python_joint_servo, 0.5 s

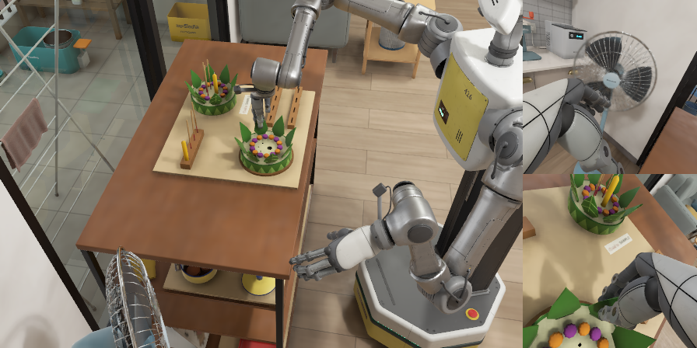R joints 92 60 -98 110 88 -86 157, 631 -266 89, -1 28 -96, 0 -96 -28, 3, tips 17 41 135, 26 60 137, 7 61 136, -10 43 70. L joints 24 24 14 136 25 -100 67, 601 341 228, 50 -53 -68, -78 -62 -9, 104, tips 9 10 133, 25 -112 135, 7 -113 135, -11 -113 131. Torso joints 690. Camera 793 961 1155, -9 -68 -73, -99 16 -3
right.servo_j([1.598, 1.049, -1.713, 1.914, 1.528, -1.507, 2.738])
right.gripper.move(0.003)
right.move_thumb(0.017, 0.041, 0.135)
right.move_index(0.026, 0.060, 0.137)
right.move_middle(0.007, 0.061, 0.136)
right.move_ring(-0.010, 0.043, 0.070)
left.servo_j([0.425, 0.413, 0.241, 2.382, 0.438, -1.747, 1.174])
left.gripper.move(0.104)
left.move_thumb(0.009, 0.010, 0.133)
left.move_index(0.025, -0.112, 0.135)
left.move_middle(0.007, -0.113, 0.135)
left.move_ring(-0.011, -0.113, 0.131)
torso.move(0.690)

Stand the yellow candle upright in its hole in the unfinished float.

right.servo_j([1.598, 1.049, -1.712, 1.912, 1.527, -1.507, 2.737])
right.gripper.move(0.012)
right.move_thumb(0.016, 0.036, 0.135)
right.move_index(0.026, 0.066, 0.136)
right.move_middle(0.007, 0.067, 0.136)
